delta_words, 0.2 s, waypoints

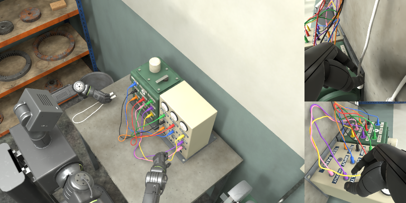R 55 1257 571, 63 69 36, -49 -1 87, 9, tips 13 24 105, 12 55 106, 5 36 62, -8 34 55, -18 33 50. L -271 1426 1054, 64 60 47, -59 0 81, 0, tips 13 -31 104, 14 -47 105, 6 -37 55, -9 -35 50, -18 -34 45. Base. Camera 1464, -1 81 59, 100 1 0

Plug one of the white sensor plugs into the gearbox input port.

R right 0 close 1t500500500i500500500m500500500r500500500l500500500 L left 12 up 21 near 9 tipaway 0t501493498i501507497m500500500r500499499l500500500 B500500500
